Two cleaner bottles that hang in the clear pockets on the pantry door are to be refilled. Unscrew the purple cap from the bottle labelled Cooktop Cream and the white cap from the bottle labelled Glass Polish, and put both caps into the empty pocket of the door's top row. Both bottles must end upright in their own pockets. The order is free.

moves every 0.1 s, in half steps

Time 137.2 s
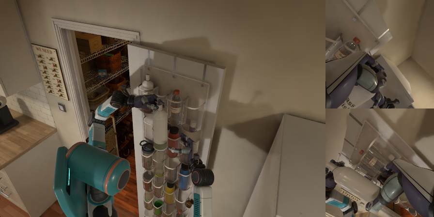C534 R523679445418500557557500582093t515490622i522604619m504605623r487605620l471601599e538736338 L501638462566500425425500434019t515470622i524436623m506436623r492471564l483469556e406700513

L475402521500466500500e526430494
R497498499 L474398524500464500500e532422488
L473398522500464500500e541420484
L479402521500464500500e546420479
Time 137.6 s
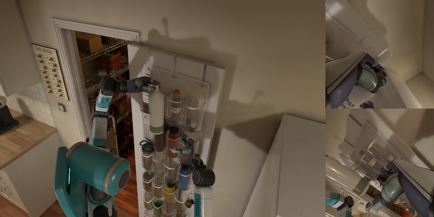C534 R524679445418500557557500582093t515490622i522604619m504605623r487605620l471601599e538736338 L496614469585500448448500415019t515470622i524436623m506436623r492471564l483469556e414684511

L479400520499464498500e544418471
L477400521499464498500e543418465
L479402524500464500500e541418457
L486412530502464499500t504479492
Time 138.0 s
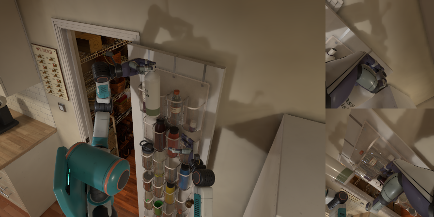C534 R524679445418500557557500582093t515490622i522604619m504605623r487605620l471601599e538736338 L491592475596500473473500404019t515470622i524436623m506436623r492471564l483469556e423666503

L490424534502464499500
L496440540500466500500
L503454546499468498500
L511470553501470497500
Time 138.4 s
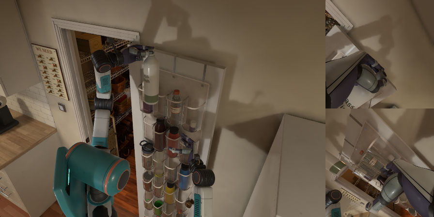C534 R523679444418500557557500582093t515490622i522604619m504605623r487605620l471601599e538736338 L491580485600499498498500400019t516470622i524436623m506436623r492471564l483469556e427654495

L513482558502472499500
L515490562500472500500e504494496
L518496563500474500500e504498498
L517498561502474499500e509500500
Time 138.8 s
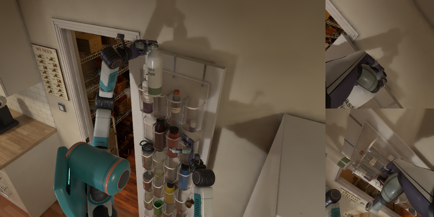C534 R524679445418500557557500582093t515490622i522604619m504605623r487605620l471601599e538736338 L494578500598500518518501402019t516470622i524436623m506436623r492471564l483469556e428653494

L518498563502474499500e513500500
L519500560499476498500e513500498
L518500554499478498500
L513498540500484500500t502479492m499509497
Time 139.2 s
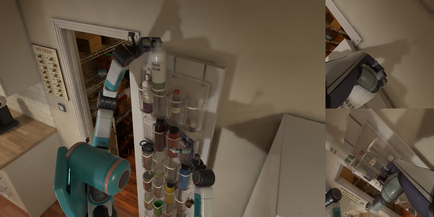C534 R524679445418500557557500582093t515490622i522604619m504605623r487605620l471601599e538736338 L498578514594499535535501406019t516470622i524436623m506436623r492471564l483469556e431653493

L507498528500488500500
L503498514
R496498497 L496498502
hold
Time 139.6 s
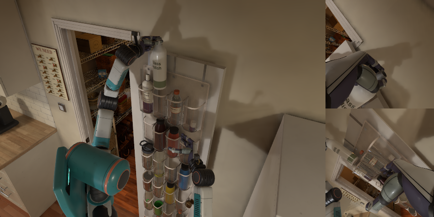C534 R523678445418500557557500582093t515490622i522604619m504605623r487605620l471601599e538736338 L498578517592499539539501408019t516470622i524436623m506436623r492471564l483469556e432652493

R502500499
hold
L502500499
L499500498
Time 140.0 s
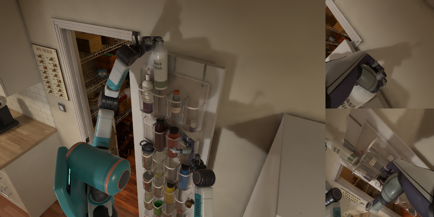C534 R524679445418500557557500582093t515490622i522604619m504605623r487605620l471601599e538736338 L499578517592499538538501408019t516470622i524436623m506436623r492471564l483469556e432652493

R498500501 L499500498
R498500501 L497500499500498500500
hold
L500498500
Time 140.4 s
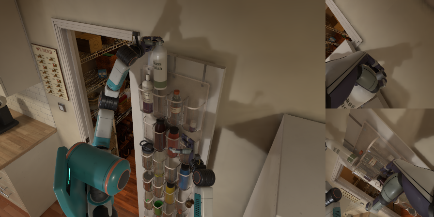C534 R524679445418500557557500582093t515490622i522604619m504605623r487605620l471601599e538736338 L499578517592499539539501408019t516470622i524436623m506436623r492471564l483469556e433653493

hold
L498502501
L501510506
L505518511
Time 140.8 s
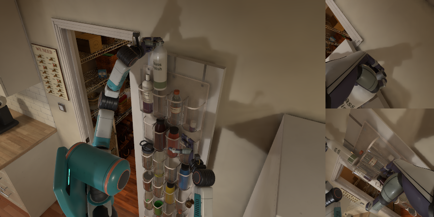C534 R524679445418500557557500582093t515490622i522604619m504605623r487605620l471601599e538736338 L500580517592499539539501408019t516470622i524436623m506436623r492471564l483469556e433653494

L505524511501500497500t501479492m500509496
L504528507
L500532504
L498538501e483524520
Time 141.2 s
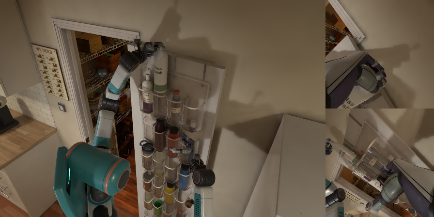C534 R524679445418500557557500582093t515490622i522604619m504605623r487605620l471601599e538736338 L501587519592498539539501408019t514470622i524436623m506435623r492471564l483469556e431658498

L497548499
L500562500498502501500
L501576502
L498584501
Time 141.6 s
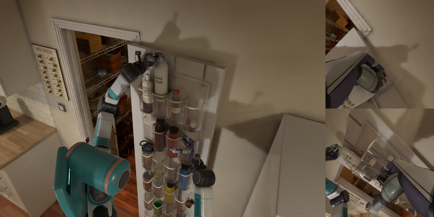C534 R524679445418500557557500582093t515490622i522604619m504605623r487605620l471601599e538736338 L501602519592498538538500408019t514470622i524436623m506435623r492471564l483469556e427667504

L497586499e471552528
R500500500 L498586501499500503500t504479492m500510496e470550524
L499584503e472550521
L501580502
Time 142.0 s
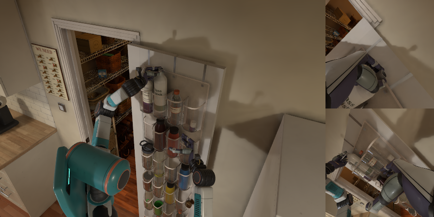C534 R524679445418500557557500582093t515490622i522604619m504605623r487605620l471601599e538736338 L501621520592499539539500408019t515470622i524436623m506435623r492471564l483469556e421679510

L500564500
L499548498498500501500
L501532497
L501520497
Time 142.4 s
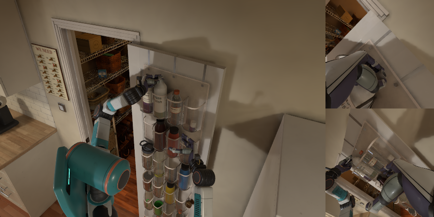C534 R524679445418500557557500582093t515490622i522604619m504605623r487605620l471601599e538736338 L501631520592499539539500408019t515470622i524436623m506435623r492471564l483469556e418686512

hold
hold
hold
L501502502
L500500500500500500500
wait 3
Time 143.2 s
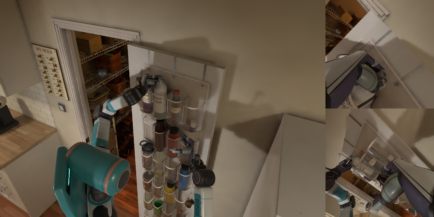C534 R524679445418500557557500582093t515490622i522604619m504605623r487605620l471601599e538736338 L501631519592499539539500408019t516470622i524436623m507435623r492471564l483469556e418687512

Lt502485495i499509498m499507498r500500499
Lt500496499i500503500m500502500r500500499
Lt500501500i500499500m500499500r499500500
Lr499500500
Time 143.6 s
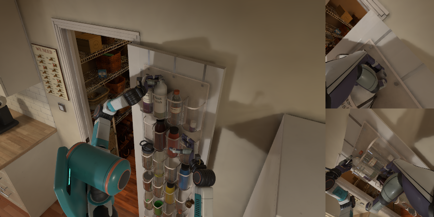C534 R524679445418500557557500582093t515490622i522604619m504605623r487605620l471601599e538736338 L501632520592499539539500408022t516472622i524435623m507434623r492471564l483469556e417687512

R496498500 Li499499500r500500499
L497498499t500500499m500499500r500500499
L503500501t500503500i500496500m500496500
R504500498 L504500500t500507500i500490500m500493500r500500503l500500502
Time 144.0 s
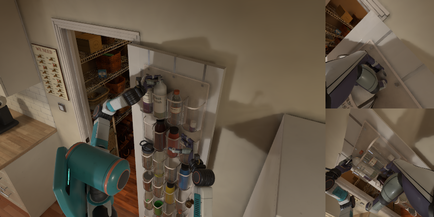C534 R524679445418500557557500582093t515490622i522604619m504605623r487605620l471601599e538736338 L501632520592499539539500408025t516473622i524433623m507432623r492471564l483469556e417687512

Lt500509500i500487499m500491500r499499507l500500508
Lt499510500i500490499m500490500r499499505l500501508
Lt499510500i500491500m500489500r500501506l500499507
L496498500t500509500i500493500m500491500r500500505l500499503
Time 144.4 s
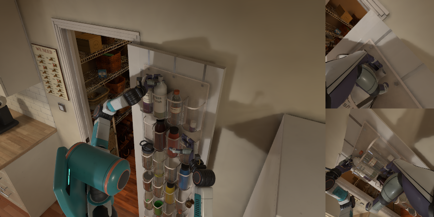C534 R524679445418500557557500582093t515490622i522604619m504605623r487605620l471601599e538736338 L501632519592499539539500408049t515484622i524420623m507420623r492470571l482470564e418687512

Lr500500504l500499502
Ll500499502
Lt500501500r499498503l500499506
Ll500499505
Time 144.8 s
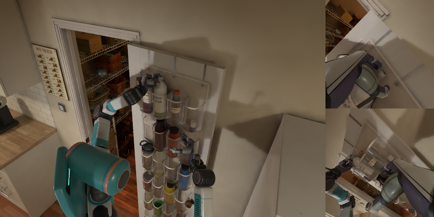C534 R524679445418500557557500582093t515490622i522604619m504605623r487605620l471601599e538736338 L501631520592499539539500408060t515490622i524415623m507415623r492470576l482468567e418687512

L494500496r500499502
L474498488
L449496479
L422494470
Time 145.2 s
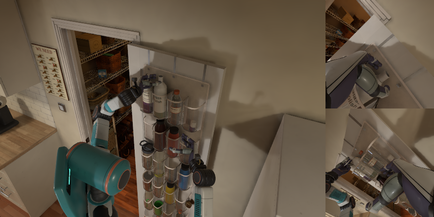C534 R524679445418500557557500582093t515490622i522604619m504605623r487605620l471601599e538736338 L493631516592499539539500408060t515490622i524415623m507415623r492469578l482468570e415688513

L411492464
L423494467
L445496476
L473496487
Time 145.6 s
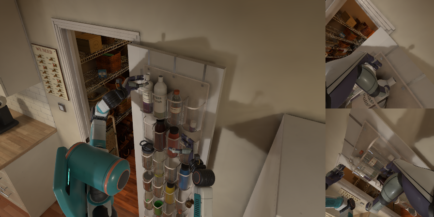C534 R524679445418500557557500582093t515490622i522604619m504605623r487605620l471601599e538736338 L478630510592499539539500408060t515490622i524415623m507415623r492469578l482468570e410691512

L494498496
hold
hold
hold
hold
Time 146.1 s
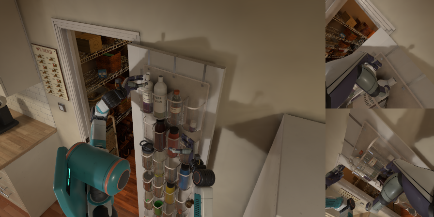C534 R524679445418500557557500582093t515490622i522604619m504605623r487605620l471601599e538736338 L478630510592499539539500408060t515490622i524415623m507415623r492469578l482468570e410690512

L497498499
hold
hold
hold
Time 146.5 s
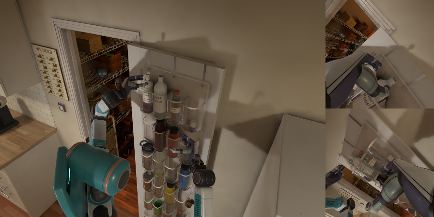C534 R524679445418500557557500582093t515490622i522604619m504605623r487605620l471601599e538736338 L478630510592499539539500408060t515490622i524415623m507415623r492469578l482468570e410690512

hold
hold
hold
hold
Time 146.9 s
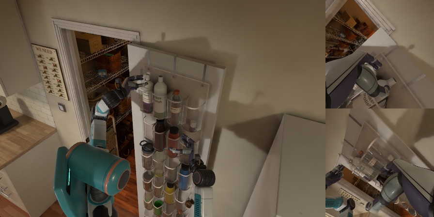C534 R524679445418500557557500582093t515490622i522604619m504605623r487605620l471601599e538736338 L478630510592499539539500408060t515490622i524415623m507415623r492469578l482468570e410690512

hold
hold
hold
hold
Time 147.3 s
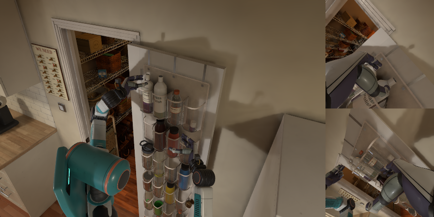C534 R524679445418500557557500582093t515490622i522604619m504605623r487605620l471601599e538736338 L478630510592499539539500408060t515490622i524415623m507415623r492469578l482468570e410690512

hold
hold
hold
hold
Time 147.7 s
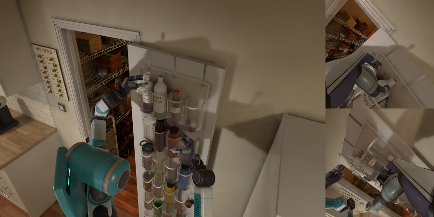C534 R524679445418500557557500582093t515490622i522604619m504605623r487605620l471601599e538736338 L478630510592499539539500408060t515490622i524415623m507415623r492469578l482468570e410690512

hold
hold
hold
hold
hold
hold
hold
hold
hold
L499498498
L504500500
hold
hold
hold
hold
hold
hold
hold
hold
hold
hold
L497498499
hold
hold
hold
hold
hold
hold
hold
hold
hold
hold
hold
hold
hold
hold
hold
hold
hold
hold
hold
hold
hold
hold
hold
hold
hold
hold
hold
hold
L495498498
hold
hold
L504500500
L502500499
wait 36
L493498499
hold
L502500499
hold
hold
hold
L497498499
L497498499
hold
hold
hold
hold
hold
L500500500
hold
hold
hold
hold
hold
hold
hold
hold
hold
hold
hold
hold
hold
hold
hold
hold
hold
hold
hold
hold
hold
hold
hold
hold
hold
hold
R497498499
hold
R500500500 L499500498
R504500498 L504500500
done
